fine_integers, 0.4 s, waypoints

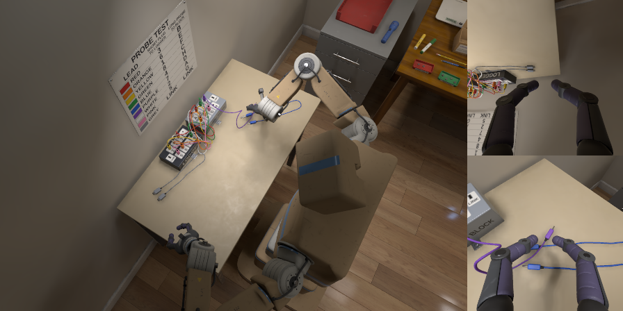R 480 -366 80, 53 -43 -73, -68 -73 -6, 24, tips 0 -20 146, 0 20 147. L 427 319 165, 67 -12 -73, 17 98 -1, 20, tips 0 18 146, 0 -18 147. Base. Camera 83 431 1389, 24 -36 -90, -85 -53 -2
48000,-36638,8002,25409,-10235,10275,2355,0,-2031,14586,0,1983,14687,42667,31940,16485,2044,23824,-895,1999,0,1829,14569,0,-1829,14686,0,0,0

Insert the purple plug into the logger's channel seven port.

47729,-37303,6231,25174,-9232,10419,2337,0,-2034,14581,0,1994,14681,42658,31890,16519,2050,23821,-890,1953,0,1781,14566,0,-1820,14691,-19,5,-1
